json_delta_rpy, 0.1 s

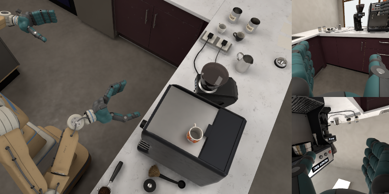R 437 -480 262, 88 -45 -13, 47 87 17, 137, tips 0 -84 181, 43 79 184, 14 79 184, -14 79 184, -43 79 184. L 639 280 119, 41 -91 -7, -91 -40 -8, 156, tips 0 97 180, 43 -93 183, 14 -93 183, -14 -93 183, -43 -93 183. Camera 33 -752 1273, 42 18 -89, 53 -84 7

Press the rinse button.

{"right": {"position": {"x": 0.8, "y": -11.9, "z": -2.6}, "rotation": {"roll": 3.4, "pitch": 1.0, "yaw": -4.3}, "grip": 0.82, "thumb": {"thumb_x": 0.0, "thumb_y": -1.2, "thumb_z": -0.1}, "index": {"index_x": 0.0, "index_y": -2.9, "index_z": -1.0}, "middle": {"middle_x": 0.0, "middle_y": -2.9, "middle_z": -1.0}, "ring": {"ring_x": 0.0, "ring_y": -2.9, "ring_z": -1.0}, "little": {"little_x": 0.0, "little_y": -2.9, "little_z": -1.0}}, "left": {"position": {"x": 0.3, "y": -0.2, "z": -0.2}}}
